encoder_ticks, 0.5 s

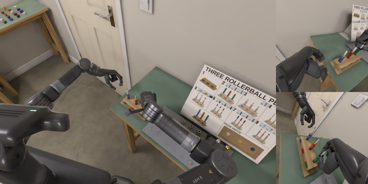R joints 63 46 -69 117 32 -60 51, 520 -104 76, 23 11 -97, 89 38 26, 5, tips 18 32 107, 19 59 108, 6 44 67, -10 41 60, -21 41 54. L joints 67 24 -54 51 104 -64 -11, 614 89 59, -37 -56 -74, -84 55 1, 30, tips 15 -25 124, 23 -69 125, 6 -69 125, -10 -40 66, -21 -39 60. Torso joints 244. Base. Camera 17 -259 868, 57 21 -79, 29 -96 -5
2761,2567,1268,3374,2409,1369,2627,5,18,32,107,19,59,108,6,44,67,-10,41,60,-21,41,54,2814,2327,1435,2633,3228,1314,1926,30,15,-25,124,23,-69,125,6,-69,125,-10,-40,66,-21,-39,60,244,0,0,2048

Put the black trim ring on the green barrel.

2848,2505,1253,3276,2617,1242,2534,2,17,34,105,19,56,106,6,44,67,-10,42,59,-21,41,54,2814,2327,1435,2635,3228,1315,1927,30,15,-24,124,23,-69,125,6,-70,125,-10,-40,67,-22,-39,60,244,0,0,2048
